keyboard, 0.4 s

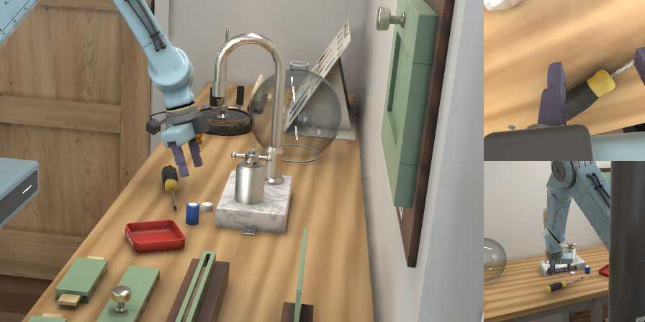R -64 510 1513, 30 95 -8, -36 4 -93, 56. Base. Camera 1415, 2 32 95, 100 -6 0

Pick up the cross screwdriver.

> a17 r9 w49 i1 e35 j4
